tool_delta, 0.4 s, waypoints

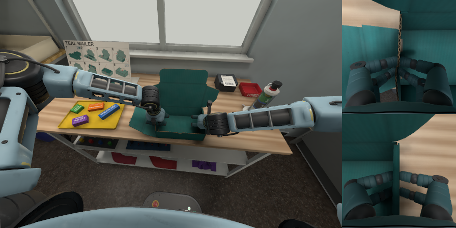R 164 487 352, 4 79 62, 100 0 -7, 4, tips 19 -14 106, 19 6 106, -19 6 106, -19 -15 108. L -69 488 348, 2 97 23, 100 0 -9, 0, tips 19 6 108, 19 -7 108, -19 -11 126, -19 4 124. Base. Head 6 50. Camera 519, 0 77 64, 100 0 0

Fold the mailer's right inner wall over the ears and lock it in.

R494500513493499495496t500502499i500497498m500498499r500495502 L498500503500499500500t500493495i500513488m500508497r500493497 B500500500
